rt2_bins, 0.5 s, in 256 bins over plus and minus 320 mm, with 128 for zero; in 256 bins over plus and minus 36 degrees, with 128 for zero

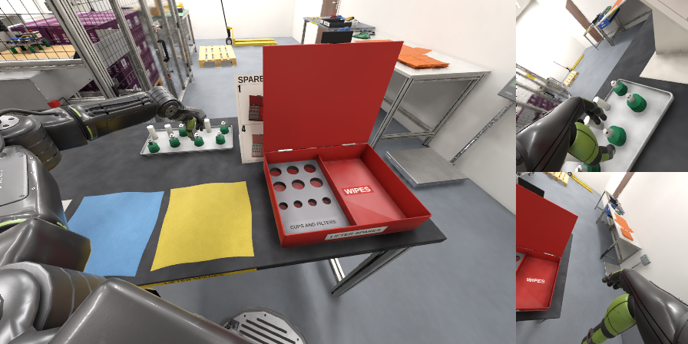R 454 -364 434, 0 0 -100, 100 0 0, 96, tips 15 -12 123, 21 106 124, 4 106 125, -13 107 122, -28 104 102. L 600 472 64, 9 14 -99, -99 -10 -11, 45, tips 15 -17 125, 24 -77 126, 6 -77 125, -10 -40 66, -21 -39 60. Base. Head 20 46. Camera 98 28 485, 65 24 -72, 34 -94 0

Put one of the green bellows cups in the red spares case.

0 128 128 128 128 128 128 0 128 128 128 128 128 128 128 128 128 128 128 128 128 128 128 128 128 124 128 128 128 164 128 125 128 128 131 128 128 130 128 128 128 128 128 128 128 128 128 128 128 128
